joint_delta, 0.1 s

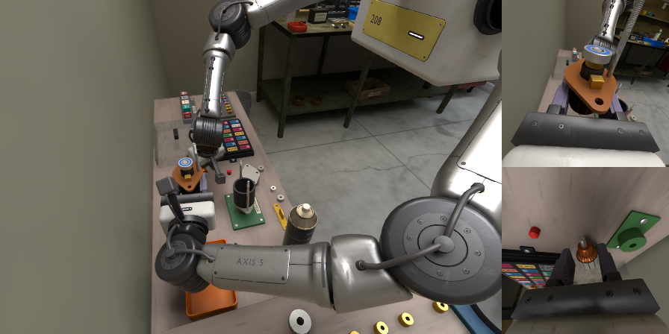R joints 69 14 -116 76 62 -70 -38, 520 -107 55, 12 -28 -95, 91 41 0, 40. L joints 52 30 -76 59 -17 69 -114, 561 104 212, -12 -99 0, -99 12 0, 43. Torso joints 523. Base. Camera 542 468 591, -21 -69 -69, -96 27 3

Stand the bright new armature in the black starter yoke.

R483491498475493512495496 L500500500500500500500490
